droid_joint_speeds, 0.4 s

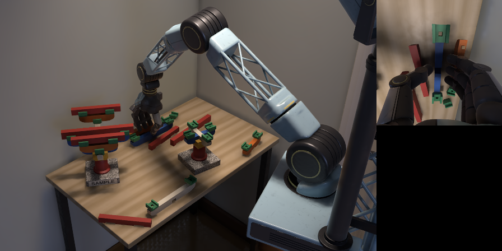R joints 12 54 -14 84 17 41 -13, 800 -281 59, 6 -3 -100, 94 -33 7, 29, tips 0 -27 176, 30 25 178, 0 25 178, -30 26 178. Torso joints 470. Camera -102 1186 1226, 36 -74 -56, -89 -45 1

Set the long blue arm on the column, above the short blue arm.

[0.01, 0.07, 0.02, -0.01, 0.01, -0.06, -0.01, 0.81, 0.000, 0.000, 0.000, 0.000, 0.000, 0.000, 0.000, 0.000, 0.000, 0.000, 0.000, 0.000, 0.000]
